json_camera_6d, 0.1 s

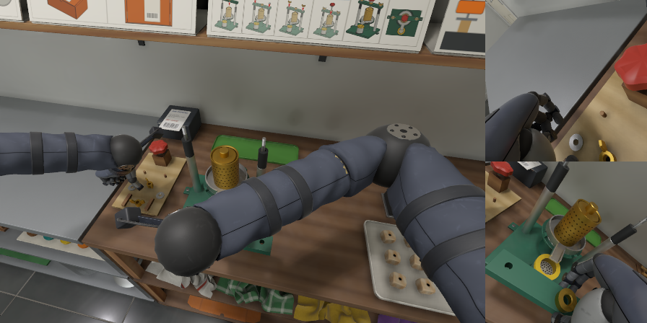R -48 145 474, 0 69 73, 25 -71 66, 28, tips 15 25 124, 23 69 125, 6 69 125, -10 43 56, -22 41 51. L -330 63 680, 0 68 73, 85 39 -37, 29, tips 16 -17 108, 16 -77 109, 6 -43 75, -10 -40 66, -22 -39 59. Base. Camera 571, 0 -68 -73
{"right": {"position": [-0.048, 0.145, 0.474], "rotation": [-0.969, -0.179, 0.171, 0.247, -0.706, 0.664], "gripper": 0.028, "thumb": [0.015, 0.025, 0.124], "index": [0.023, 0.069, 0.125], "middle": [0.006, 0.069, 0.125], "ring": [-0.010, 0.043, 0.056], "little": [-0.022, 0.041, 0.051]}, "left": {"position": [-0.330, 0.063, 0.680], "rotation": [0.532, -0.619, 0.577, 0.846, 0.387, -0.366], "gripper": 0.029, "thumb": [0.016, -0.017, 0.108], "index": [0.016, -0.077, 0.109], "middle": [0.006, -0.043, 0.075], "ring": [-0.010, -0.040, 0.066], "little": [-0.022, -0.039, 0.059]}, "base": [0.000, 0.000, 0.000]}

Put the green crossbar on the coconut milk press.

{"right": {"position": [-0.048, 0.091, 0.455], "rotation": [-0.971, -0.172, 0.165, 0.239, -0.707, 0.665], "gripper": 0.013, "thumb": [0.017, 0.053, 0.115], "index": [0.022, 0.056, 0.121], "middle": [0.005, 0.055, 0.120], "ring": [-0.010, 0.043, 0.056], "little": [-0.021, 0.041, 0.052]}, "left": {"position": [-0.330, 0.063, 0.679], "rotation": [0.532, -0.620, 0.577, 0.847, 0.387, -0.365], "gripper": 0.022, "thumb": [0.016, -0.021, 0.107], "index": [0.016, -0.075, 0.109], "middle": [0.006, -0.043, 0.075], "ring": [-0.010, -0.040, 0.066], "little": [-0.021, -0.040, 0.059]}, "base": [0.000, 0.000, 0.000]}
